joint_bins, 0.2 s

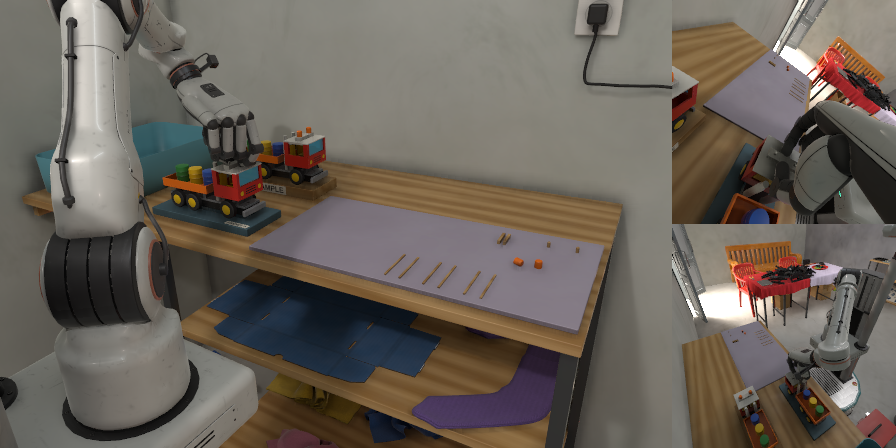R joints -40 24 84 -70 120 94, 530 234 124, 3 -2 -100, -2 -100 2, 2, tips 25 50 153, 28 82 155, 9 64 89, -14 61 80, -31 60 72. Torso joints 376. Base. Camera -258 -545 465, 76 51 -40, 55 -84 -3

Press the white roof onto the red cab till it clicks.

128 128 127 127 130 126 1 128 128 128 128 128 128 128 128 128 128 128 128 128 128 128 128 128 128 128
